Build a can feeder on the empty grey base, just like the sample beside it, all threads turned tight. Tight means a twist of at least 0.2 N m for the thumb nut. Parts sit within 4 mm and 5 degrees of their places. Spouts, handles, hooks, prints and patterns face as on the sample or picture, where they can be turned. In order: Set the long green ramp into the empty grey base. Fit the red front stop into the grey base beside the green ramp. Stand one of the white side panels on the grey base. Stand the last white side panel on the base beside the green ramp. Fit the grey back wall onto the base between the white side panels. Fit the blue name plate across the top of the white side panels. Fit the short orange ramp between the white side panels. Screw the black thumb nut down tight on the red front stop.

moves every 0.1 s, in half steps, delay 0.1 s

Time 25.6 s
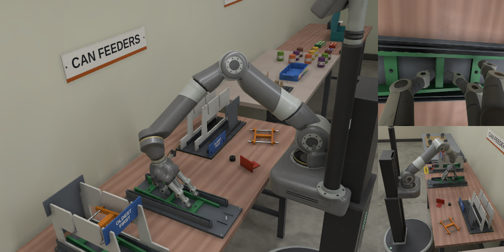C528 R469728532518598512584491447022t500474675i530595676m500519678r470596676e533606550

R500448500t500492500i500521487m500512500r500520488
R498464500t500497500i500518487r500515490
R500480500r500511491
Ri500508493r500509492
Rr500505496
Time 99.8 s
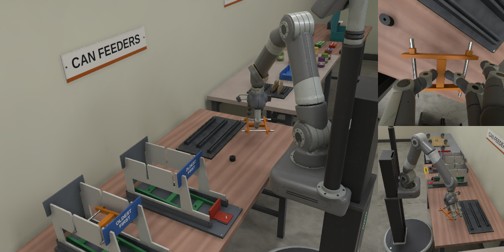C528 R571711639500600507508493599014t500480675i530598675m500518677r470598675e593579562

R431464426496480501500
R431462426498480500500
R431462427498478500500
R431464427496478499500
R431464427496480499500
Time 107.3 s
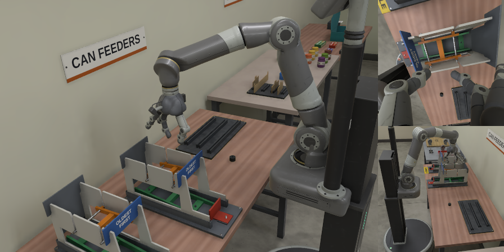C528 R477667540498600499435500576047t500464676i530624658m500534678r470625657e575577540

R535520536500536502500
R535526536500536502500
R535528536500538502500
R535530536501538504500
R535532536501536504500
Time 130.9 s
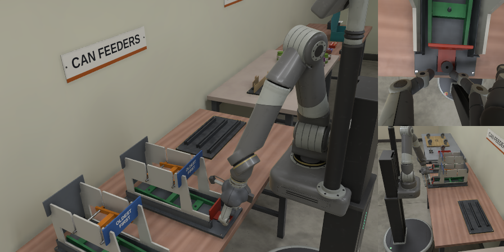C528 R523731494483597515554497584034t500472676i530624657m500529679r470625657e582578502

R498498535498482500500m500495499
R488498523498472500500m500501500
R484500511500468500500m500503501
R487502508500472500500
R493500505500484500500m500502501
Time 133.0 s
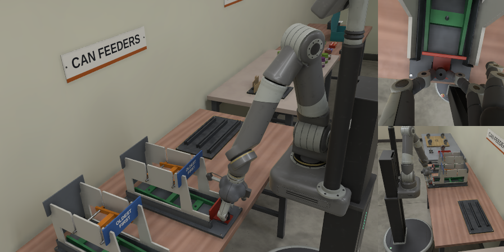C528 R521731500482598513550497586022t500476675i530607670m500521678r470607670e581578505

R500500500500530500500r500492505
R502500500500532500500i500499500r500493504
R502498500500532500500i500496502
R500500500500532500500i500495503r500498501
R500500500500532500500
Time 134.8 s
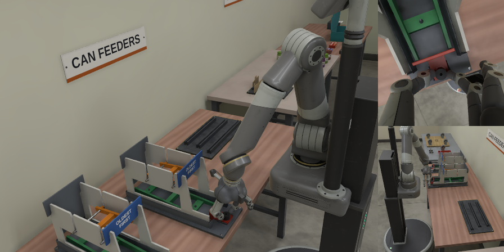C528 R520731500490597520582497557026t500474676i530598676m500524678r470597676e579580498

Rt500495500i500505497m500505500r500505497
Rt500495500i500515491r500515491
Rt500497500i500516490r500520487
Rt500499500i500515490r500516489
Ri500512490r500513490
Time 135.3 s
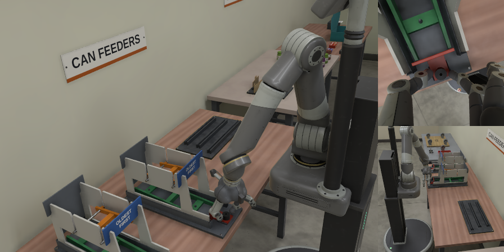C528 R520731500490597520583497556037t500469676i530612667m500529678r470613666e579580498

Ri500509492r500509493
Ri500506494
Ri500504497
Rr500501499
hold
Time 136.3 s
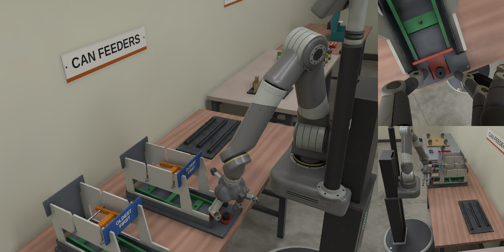C528 R521729499490597520583497556062t500457676i530625657m500542679r470625657e581580499

R511440506499492496500
R516434509499488494500
R523434514499482492500
R530436517499478492500
R534440518498476490500
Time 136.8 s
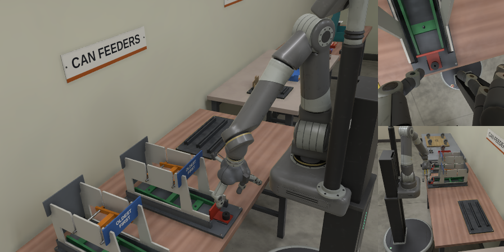C528 R524713501492598518577495564079t500448676i530624657m500550678r470625657e592573517

R534444518500474488500
R529454515500478490500e539500554
R523466512500484492500e531500537
R514480508501490496500
R506490501
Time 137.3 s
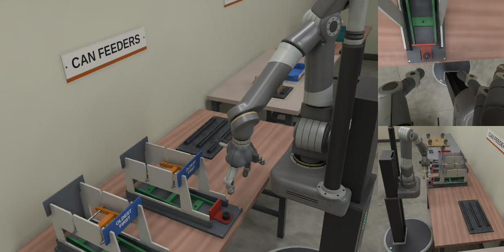C528 R533699506496599515561490579079t500448676i530624657m500550678r470625657e604572536

R502498500500498498500
R500500500
hold
hold
hold
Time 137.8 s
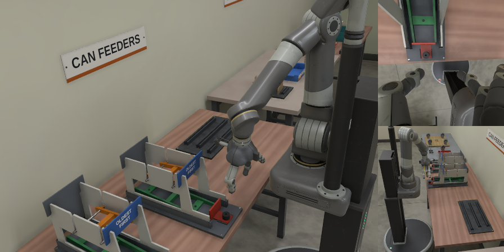C528 R533698506497599515559490580079t500448676i530624657m500550678r470625657e604572537

hold
hold
hold
hold
hold
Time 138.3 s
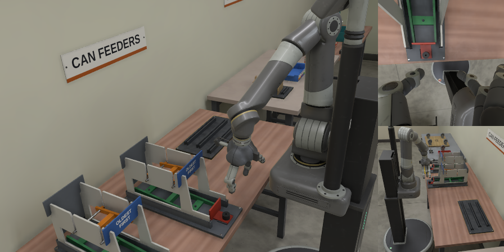C528 R533698506497599515559490580079t500448676i530624657m500550678r470625657e604572537

done
